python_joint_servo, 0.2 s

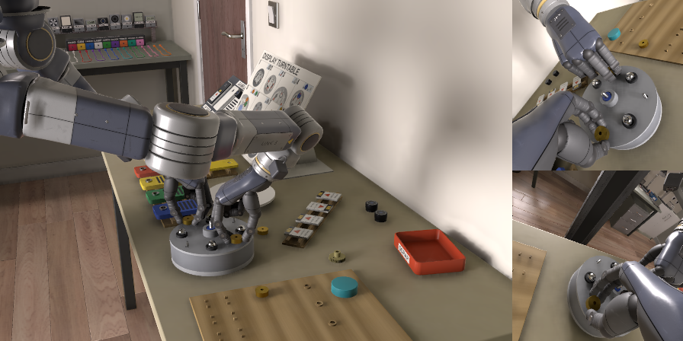R joints 7 76 -94 45 112 -99 -125, 469 -43 65, 0 0 -100, -96 27 0, 16, tips 15 32 123, 24 64 125, 6 62 125, -10 40 63, -21 39 56. L joints 50 43 -106 121 12 -81 56, 382 58 64, 0 0 -100, -96 27 0, 15, tips 15 -31 124, 24 -62 125, 6 -60 124, -10 -40 62, -21 -39 56. Torso joints 588. Base. Camera 344 -1062 596, 15 92 -36, 99 -17 -2
right.servo_j([0.115, 1.323, -1.634, 0.791, 1.961, -1.729, -2.183])
right.gripper.move(0.016)
right.move_thumb(0.015, 0.032, 0.123)
right.move_index(0.024, 0.064, 0.125)
right.move_middle(0.006, 0.062, 0.125)
right.move_ring(-0.010, 0.040, 0.063)
right.move_little(-0.021, 0.039, 0.056)
left.servo_j([0.870, 0.759, -1.851, 2.112, 0.207, -1.419, 0.975])
left.gripper.move(0.015)
left.move_thumb(0.015, -0.031, 0.124)
left.move_index(0.024, -0.062, 0.125)
left.move_middle(0.006, -0.060, 0.124)
left.move_ring(-0.010, -0.040, 0.062)
left.move_little(-0.021, -0.039, 0.056)
torso.move(0.588)
base.move(0.000, 0.000, 0.000)

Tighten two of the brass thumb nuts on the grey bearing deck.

right.servo_j([0.305, 1.277, -1.592, 0.989, 1.974, -1.513, -1.793])
right.gripper.move(0.002)
right.move_thumb(0.016, 0.046, 0.119)
right.move_index(0.023, 0.056, 0.123)
right.move_middle(0.006, 0.055, 0.121)
right.move_ring(-0.010, 0.040, 0.061)
right.move_little(-0.020, 0.040, 0.055)
left.servo_j([0.959, 0.979, -1.883, 2.074, 0.591, -1.049, 0.551])
left.gripper.move(0.000)
left.move_thumb(0.016, -0.045, 0.120)
left.move_index(0.023, -0.055, 0.123)
left.move_middle(0.006, -0.055, 0.123)
left.move_ring(-0.010, -0.040, 0.060)
left.move_little(-0.020, -0.040, 0.054)
